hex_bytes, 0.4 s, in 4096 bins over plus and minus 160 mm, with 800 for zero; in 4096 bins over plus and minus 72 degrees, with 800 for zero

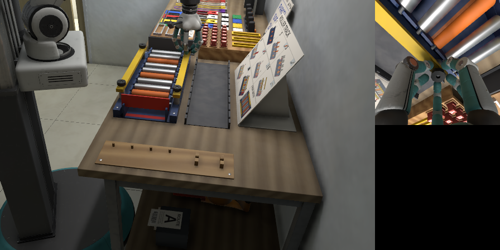R 32 531 1336, 1 100 0, 18 0 98, 38, tips 0 -27 147, 25 -9 146, 16 22 147, -16 21 147, -26 -8 147. Base. Camera 1425, 3 56 83, 100 -6 0

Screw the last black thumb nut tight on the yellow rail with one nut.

8057FE7FB7F68082F3C2D800800800800800800800800800800800800800800800800800800
